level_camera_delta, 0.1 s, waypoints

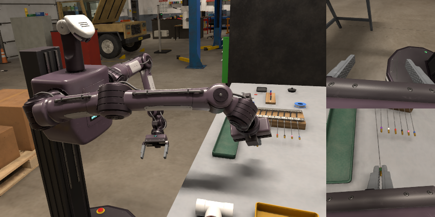R 288 421 802, 42 72 56, 90 -28 -32, 5. L -82 689 1205, -15 47 -87, -97 10 23, 110. Camera 1343, -2 34 94, 100 5 0

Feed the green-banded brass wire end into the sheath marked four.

R501500503499500500496 L500500500500500500500
